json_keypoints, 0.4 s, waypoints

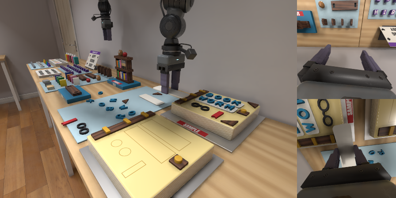R 422 -385 104, 0 0 -100, -98 -22 0, 45. L 429 405 267, 0 0 -100, 0 100 0, 94. Base. Camera 89 -811 287, 45 80 -39, 87 -50 -1
{"right": {"points": [422.0, -385.4, 224.5, 454.0, -378.1, 104.5, 390.1, -392.5, 104.5]}, "left": {"points": [429.4, 405.1, 387.3, 429.4, 461.9, 267.2, 429.4, 347.9, 267.4]}, "base": [0.0, 0.0, 0.000]}

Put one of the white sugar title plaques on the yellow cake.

{"right": {"points": [327.1, -494.0, 224.9, 357.8, -488.0, 104.9, 296.3, -499.7, 104.9]}, "left": {"points": [429.5, 404.9, 387.2, 429.5, 462.0, 267.2, 429.5, 348.0, 267.2]}}
